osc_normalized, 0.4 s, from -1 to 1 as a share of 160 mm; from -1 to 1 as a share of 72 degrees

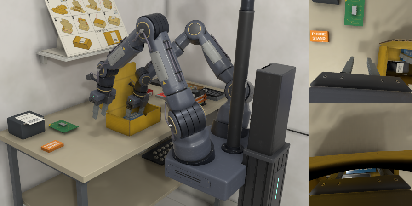R 539 -58 880, 26 0 -97, 1 -100 0, 88. L 518 192 972, 26 0 -97, 0 -100 0, 40. Base. Camera -617 1252 1604, 58 -74 -35, -78 -62 2

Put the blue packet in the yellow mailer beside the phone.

[0.000, -0.004, -0.006, 0.000, 0.000, 0.000, -0.88, 0.000, 0.000, 0.000, 0.000, 0.000, 0.000, 0.28, 0.000, 0.000, 0.000]
